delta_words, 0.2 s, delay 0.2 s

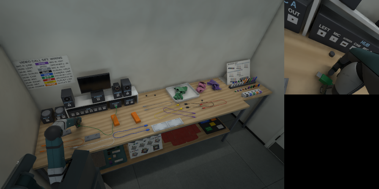R -594 1263 961, -14 99 1, 7 0 100, 16, tips 15 25 124, 15 68 125, 6 44 74. Base. Camera 1282, 2 66 75, 100 -3 0

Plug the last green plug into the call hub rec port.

R left 1 down 3 tipaway 0 close 4t500505500i500496500m500500500 B500500500
